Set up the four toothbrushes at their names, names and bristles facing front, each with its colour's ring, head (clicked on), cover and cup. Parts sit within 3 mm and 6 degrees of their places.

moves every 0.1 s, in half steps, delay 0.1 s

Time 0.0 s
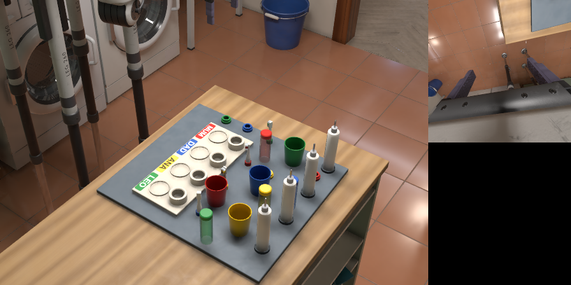C541 R506728654500600499441500419110e467689734

hold
R500494500
R500480500e500482500
R500466500e500466500
R500462500e500458500
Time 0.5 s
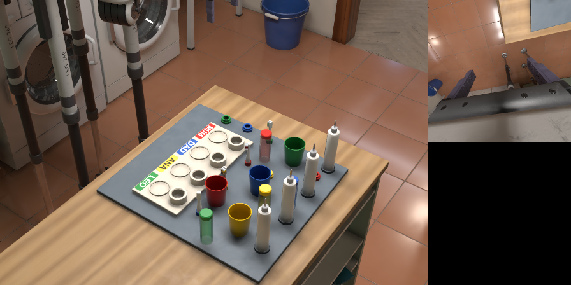C541 R506725654500600499441500419110e467688734

R500474500e500472500
Re500486500
hold
hold
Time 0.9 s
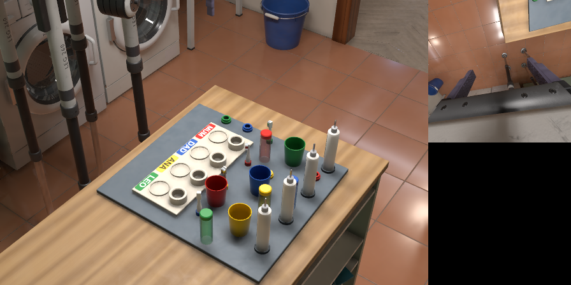C541 R506721654500600499441500419110e467682734

hold
B500499500
R500500500 B502495500
B505488500
B509480500
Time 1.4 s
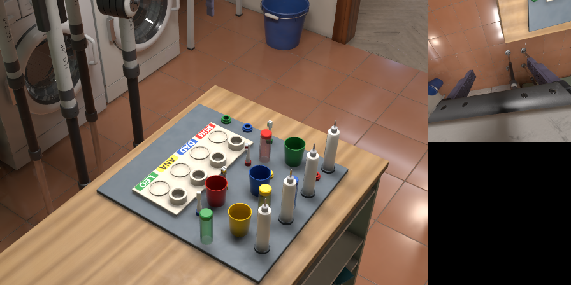C541 R506721654500600499441499419110e466682733

B511473500
B514468500
B516463500
B517460500
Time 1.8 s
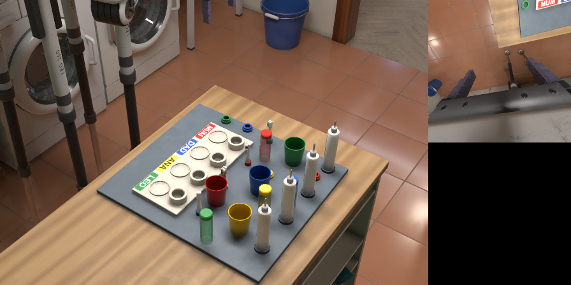C541 R503721641500600499441499419110e464682723

B518457500
B518456500
B518457500
B517459500
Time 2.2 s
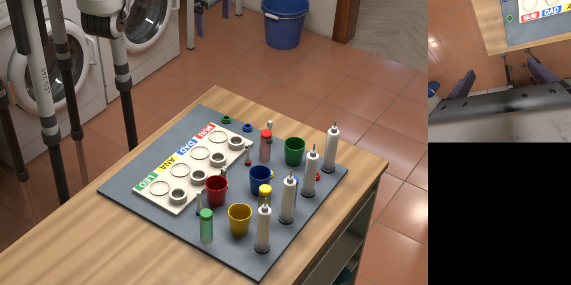C541 R499721626500600499441500419110e460682705

B516463500
B514467500
B512473500
B509479500
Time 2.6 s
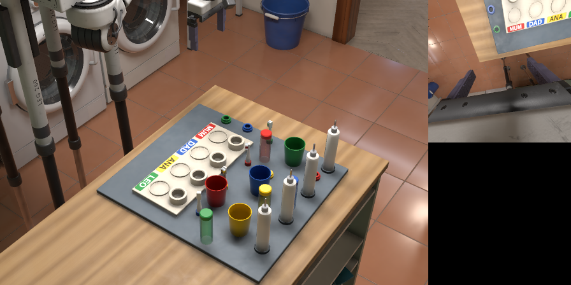C541 R495721607500600499441500419110e456682689

B506487500
B502494500
hold
hold
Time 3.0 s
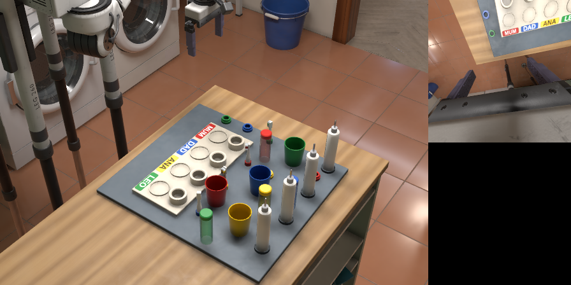C541 R494721602500600500441500419110e455682682

hold
hold
R503478495500500500460
R511458488500498500460
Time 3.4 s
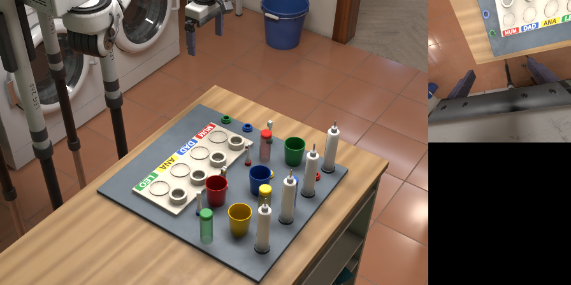C541 R494721603500600499441500419110e455682683

R530454465500496500460e554490465
R550466442500494500500e581496446
R568484423500490500460e597502432
R571498417501484499460e591498424
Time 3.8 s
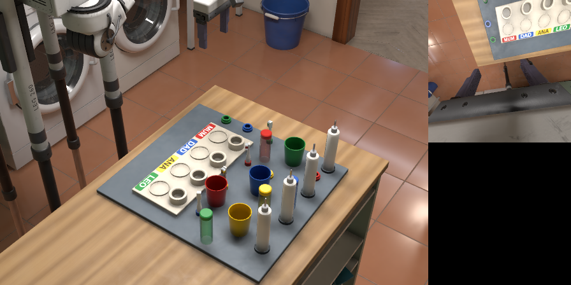C541 R501713595500600499444499417077e464680676

R571510415501482499500
R571518415500482500500
R574524415499480499500
R574528415499480499500
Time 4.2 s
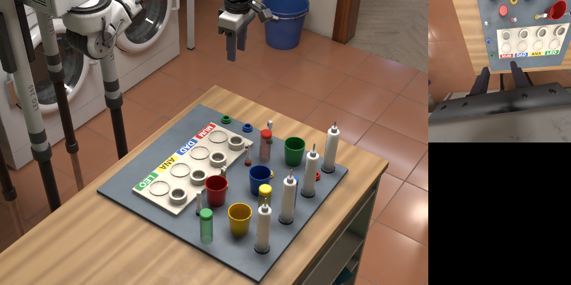C541 R515715577499600500454499411044e480679661

R573530416500480497500
R571532417500482497500e547500415
R571532417499482499500e543504413
R571534417499480499500
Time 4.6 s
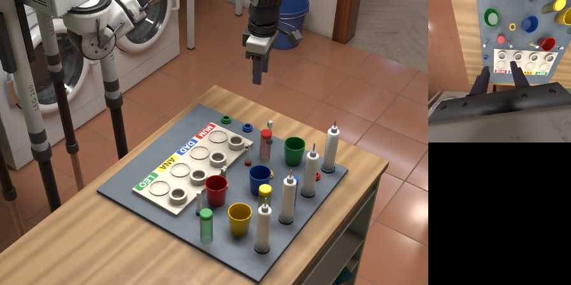C541 R529720561500600500466500406044e491679644

R571536417499480499500
R571536417499480499500
R572538419499482499500
R571540420500482497500
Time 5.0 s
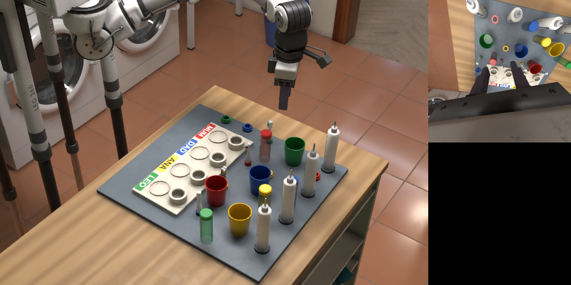C541 R543727544499600500480499402044e499682625

R568544423500486497500
R563544427500490497500
R550544445499494499500
R532540463
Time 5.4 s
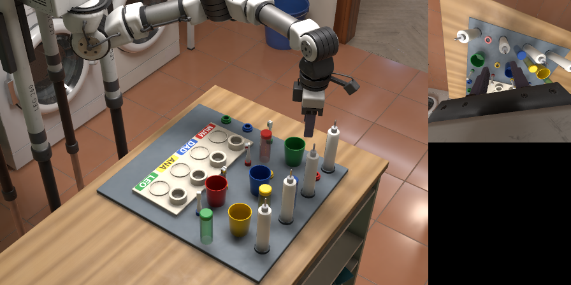C541 R556735529500600500488500401044e504689604

R518526484
hold
R503502500500500500500
hold
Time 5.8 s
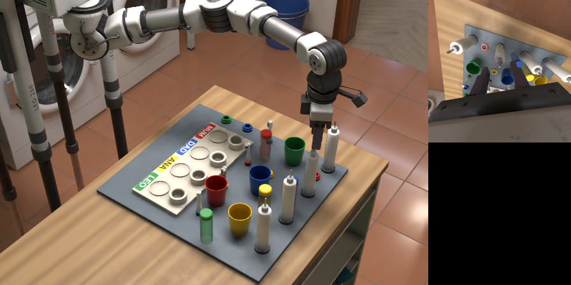C541 R559740526500600499489499401044e504692597

hold
hold
R497524500
R496550498
R497576500
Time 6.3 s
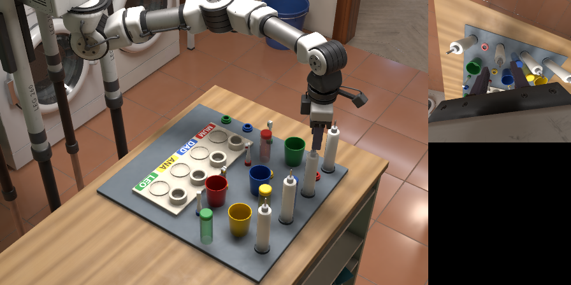C541 R559741526500600499489499401044e504693597

R500582500
R500572500
R500554500
R500528500
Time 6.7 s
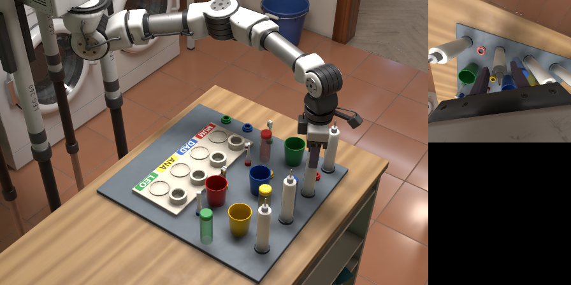C541 R559756526499600500489500401044e506700599

hold
hold
hold
hold
R500500500499500499479
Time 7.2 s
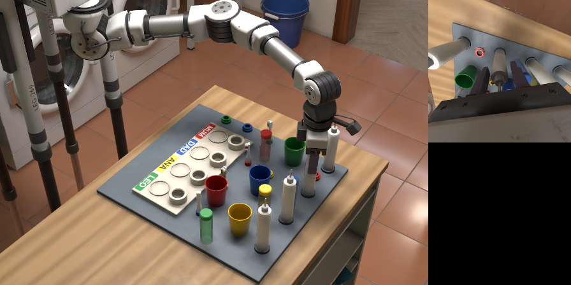C541 R559760526500600500489500401044e506702599

hold
R500500500500500500500
hold
R499500499
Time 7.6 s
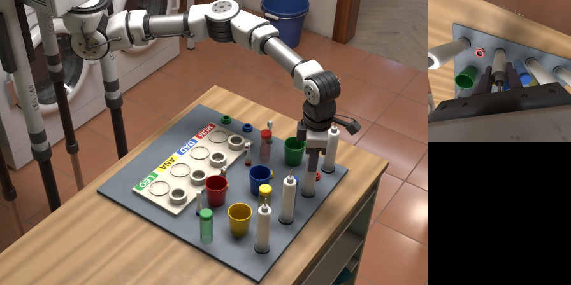C541 R559760526500600499489499401029e507702600

hold
R499496499
R500474500
R497446500
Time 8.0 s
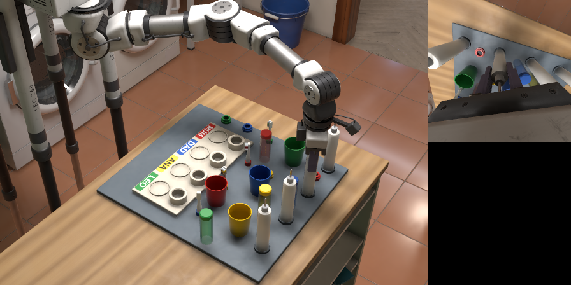C541 R559760525500600500489500401029e507702600

R489416499
R477398499
R453396496
R432408493
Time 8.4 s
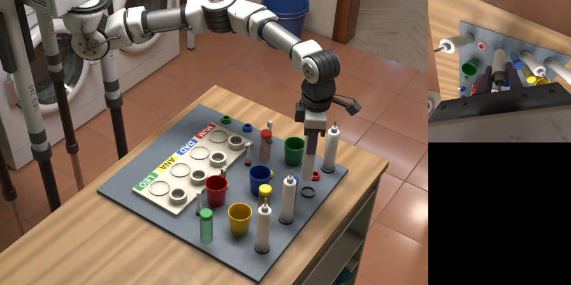C541 R556742525500600499489499401029e505695600

R408436491
R394460490e485456540
R383484489500502500500
R380498489
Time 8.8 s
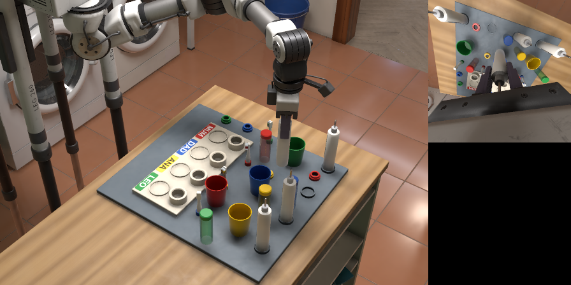C541 R537731523500600499489499401029e502685606

R380514489500502503500e501504526
R383524489e509524516
R383528489
R383528489
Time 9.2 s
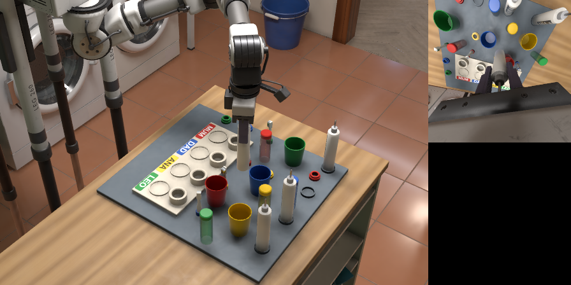C541 R513733521500600499488499401029e502684611

R382526488500502500500
R383530489
R387534488e510526475
R397540490e513538470
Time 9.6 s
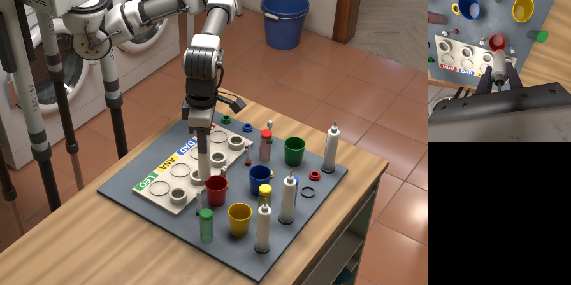C541 R490739519501600500487500401029e502684610

R424546493
R455546495
R482530498
hold
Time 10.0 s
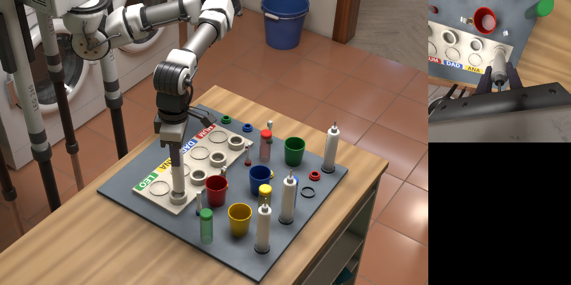C541 R476748518500600500487500401029e504689605

R500500500
hold
hold
R500504503
R498510504
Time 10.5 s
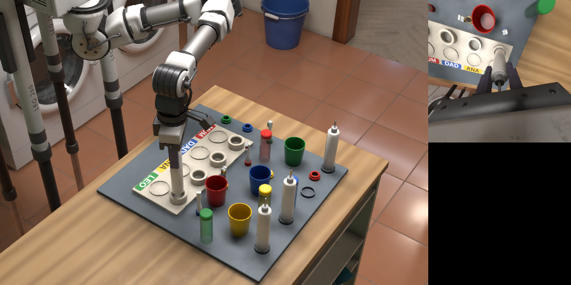C541 R476749518500600500487500401029e504690604

R498516504
R500520500
R500524500
R500524500
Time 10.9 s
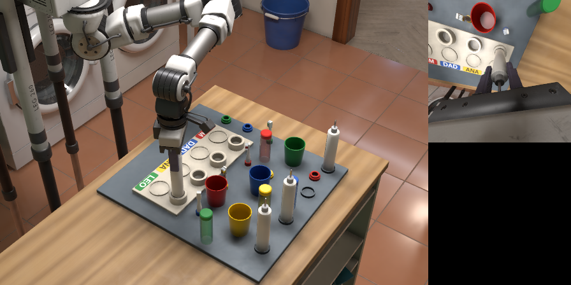C541 R476752518500600500487500401029e504691605

R500522500
R500520500
R500514500
hold
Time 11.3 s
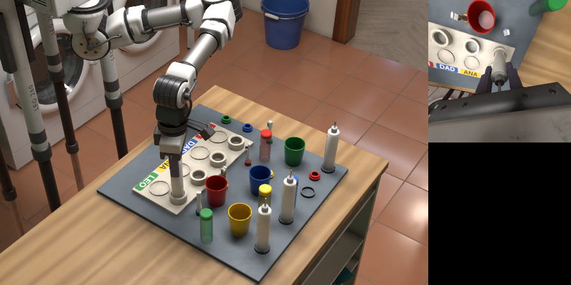C541 R476757518500600500487500401029e505694604

hold
R500502500500500500515
hold
hold
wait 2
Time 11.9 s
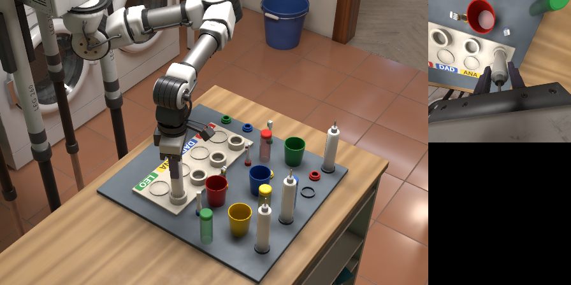C541 R476757518500600500487500401042e505694604

hold
R500488500
R500466500
R500442500
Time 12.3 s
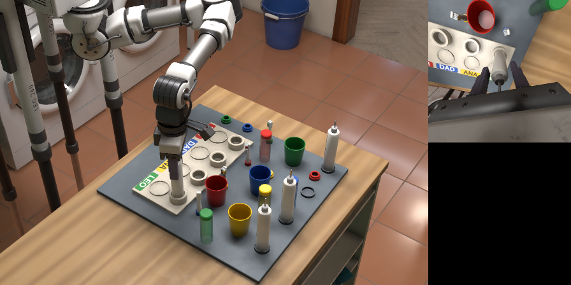C541 R476756518500600500487500401044e505694604

R500424500
R504416496
R515416489
R534430475
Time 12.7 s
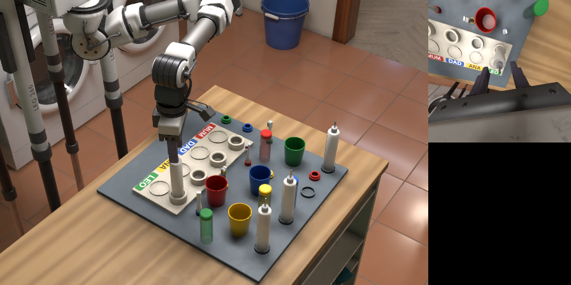C541 R477741518500600500487500401044e503688605

R559448455
R580468439500498500500
R590484433
R593496433500498500500
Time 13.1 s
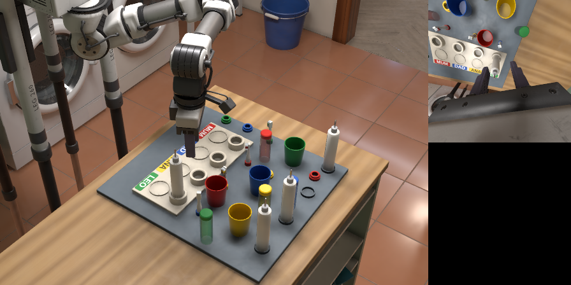C541 R489731509500600500488500401044e502684599

R594504431
R594510431499498499500
R593514430499498499500
R592518431
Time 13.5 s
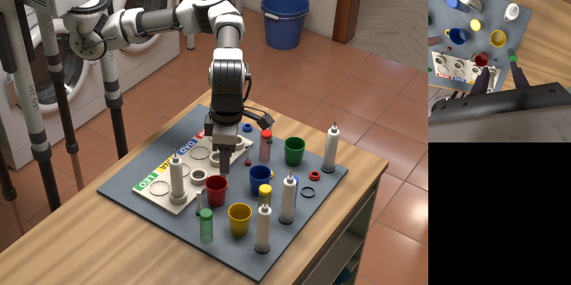C541 R508731495499600499489499401044e501688586

R590524433499498499500
R578530443
R555536459
R532530476500500497500
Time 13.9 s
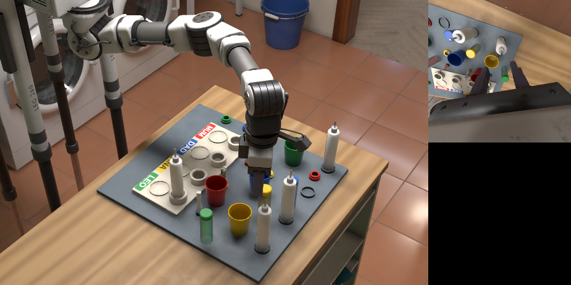C541 R524736483498600499490499401044e496693569

R515518489
hold
hold
hold
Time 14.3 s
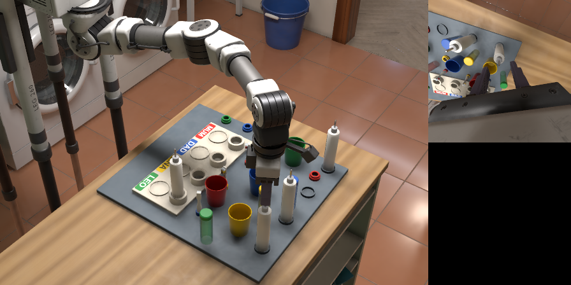C541 R527739481499600499490499401044e494695564

R501524501
R501550501
R501578501
R499586499
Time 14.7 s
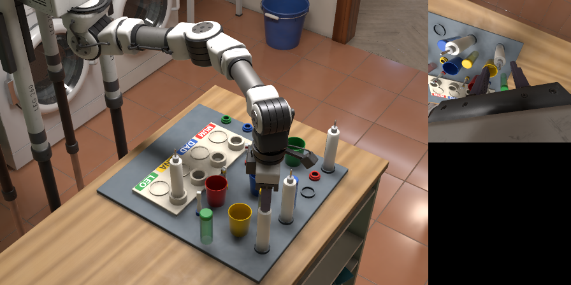C541 R527745481500600499490499401044e495697565

R499576499
R500556500
R500528500
R500510500
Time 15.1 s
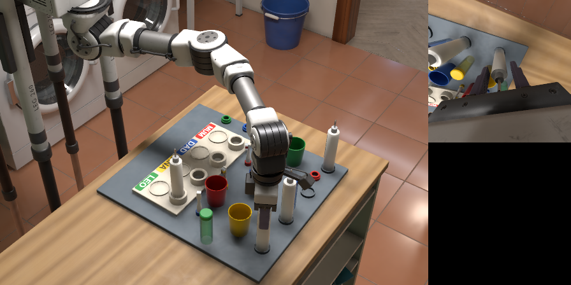C541 R527759481500600499490499401044e497704567

hold
hold
R500500500500500500479
hold
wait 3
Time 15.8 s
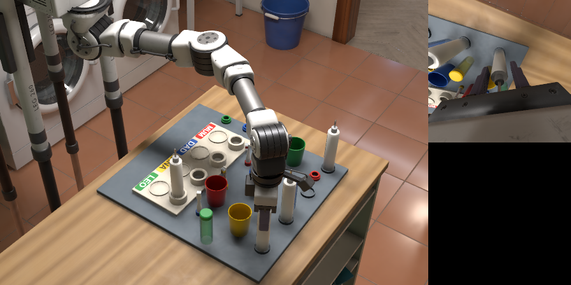C541 R527760481500600499490499401039e498705567

hold
R500486500
R500464500
R497434505
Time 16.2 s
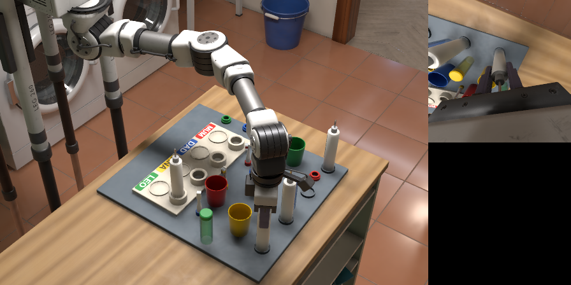C541 R527759481500600499490499401029e498705567

R492410512
R483400526
R469404541
R456422561
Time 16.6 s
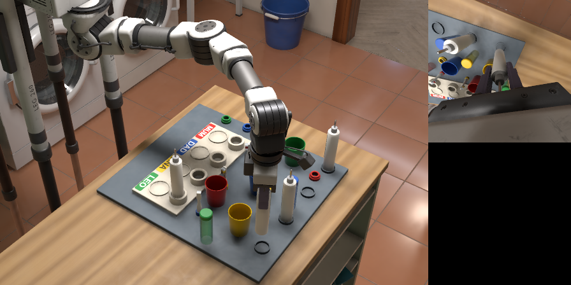C541 R525743483500600499490499401029e497697569

R445446579
R438472590501502501500
R435494593
R434508594
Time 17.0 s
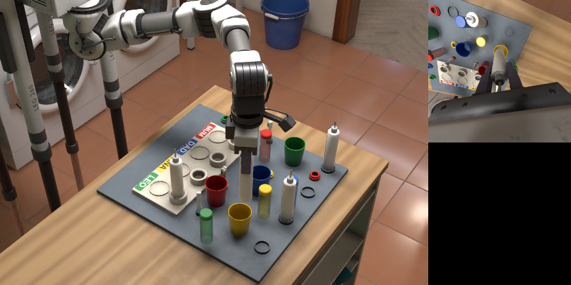C541 R515731498500600499489499401029e501689586

R434518594
R434522594e505496598
R434528594e501500594
R436536590501502501500e498506588
